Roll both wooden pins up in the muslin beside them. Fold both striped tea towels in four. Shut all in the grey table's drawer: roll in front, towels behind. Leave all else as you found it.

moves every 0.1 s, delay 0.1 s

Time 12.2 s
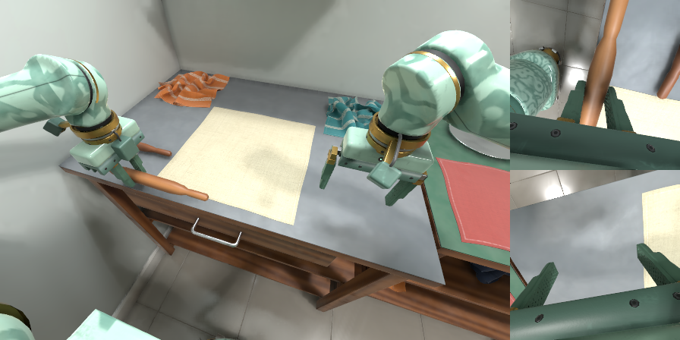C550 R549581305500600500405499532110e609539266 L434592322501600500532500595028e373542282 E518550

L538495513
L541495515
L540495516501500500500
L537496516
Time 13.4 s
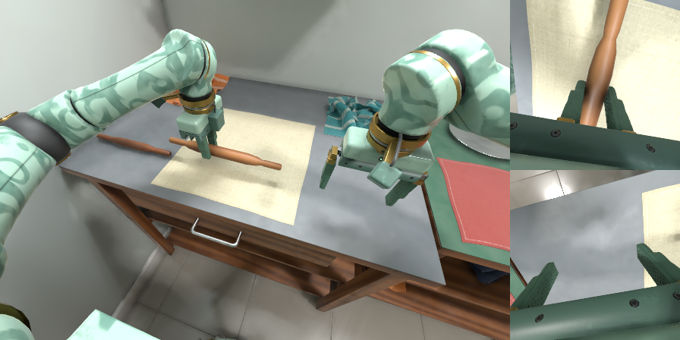C550 R548581305500600500405499532110e609539266 L474591343500600499532501595028e411556314 E518550

L516505512
L511505509
L506506506
L504507504
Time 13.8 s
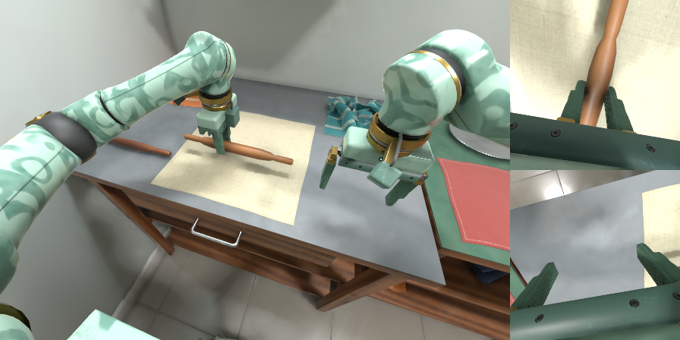C550 R548581305500600500405499532110e609539265 L481594348500600500532500595028e419558317 E518550

L503508502
L503509502e505511498
L502508502
L501508501
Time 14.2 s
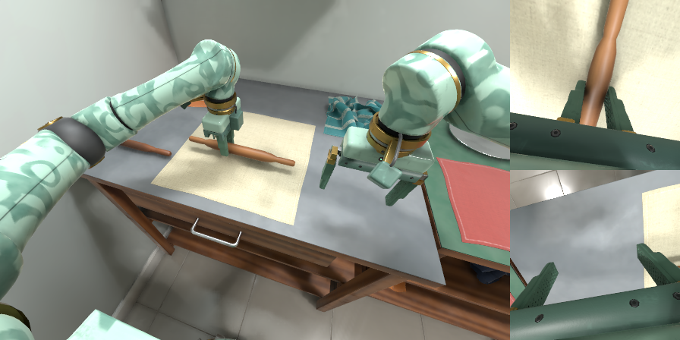C550 R548581305500600500405499532110e609539265 L483598350500600500532500595028e421561316 E518550

L501506500
L501504500
hold
hold
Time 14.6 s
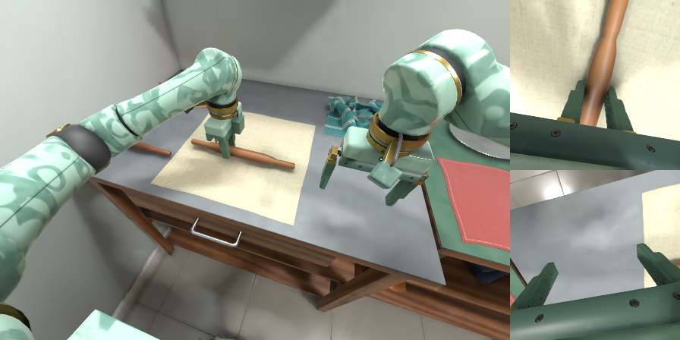C550 R548581305500600500405499532110e609539265 L483601350500600500532500595028e422563316 E518550

L500499499
hold
L500500499500500500523
hold
hold
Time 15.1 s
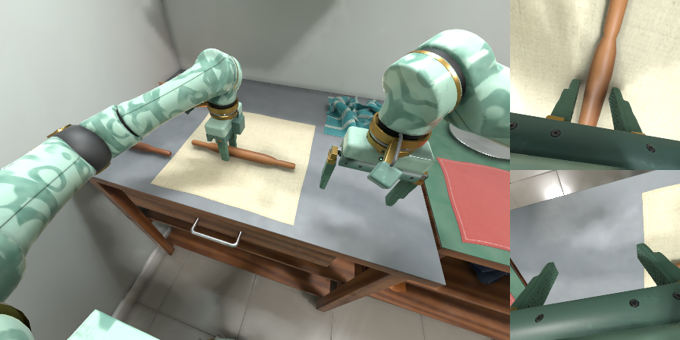C550 R548581305500600500405499532110e609539265 L483601350500600500532500595051e422564316 E518550

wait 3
L499495500
L499489500
L498484500
L498481500
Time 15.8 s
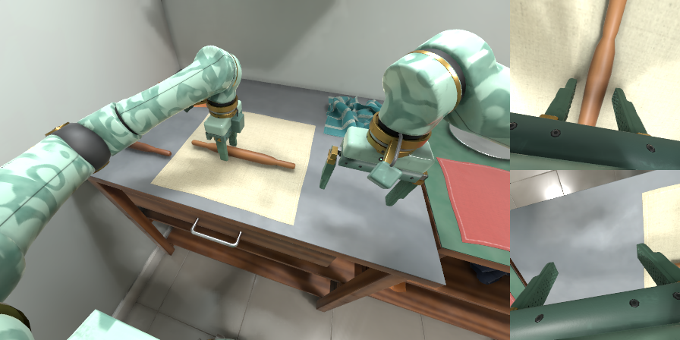C550 R548581305500600500405499532110e609539265 L483599350500600500532500595051e422562316 E518550

L498481500
L496484500
L492489500
L487492501
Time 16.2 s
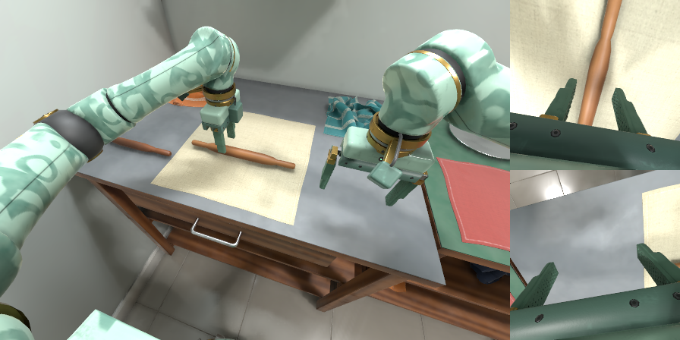C550 R548581305499600500405499532110e609539265 L482592351500600500532500595051e421557318 E518550

L479494502
L471495503
L465496503e475500490
L460496503e473501487
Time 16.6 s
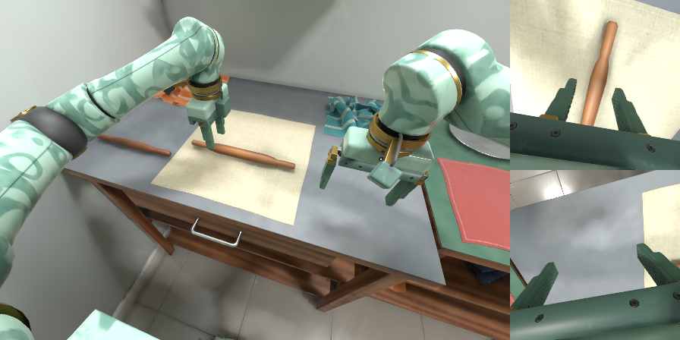C550 R548581305499600500405499532110e609539265 L474589352500600500532500595051e414555316 E518550

L456497504
L454496504
L454497504
L455498504
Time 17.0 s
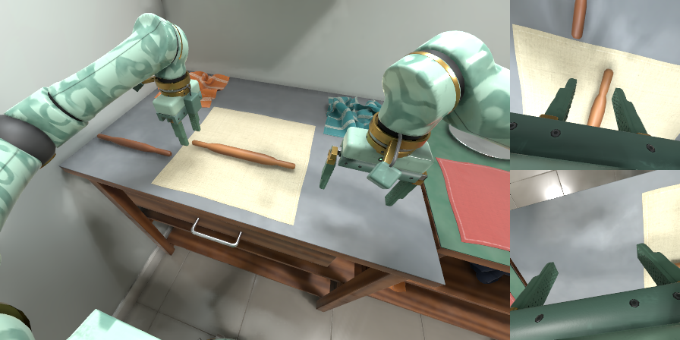C550 R549581305499600500405499532110e609539266 L456588354500600500532500595051e403555310 E518550

L458498504
L461499503
L464500503e484501486
L466503503
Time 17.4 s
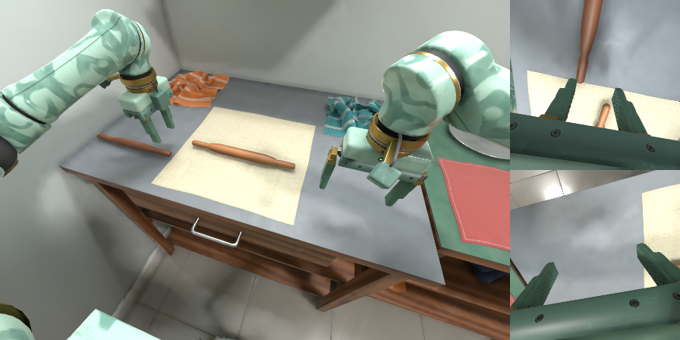C550 R549581305499600500405499532110e609539266 L439588355500600500532500595051e393553303 E518550

L466505503
L465507503
L468508503500500500500
L472507503
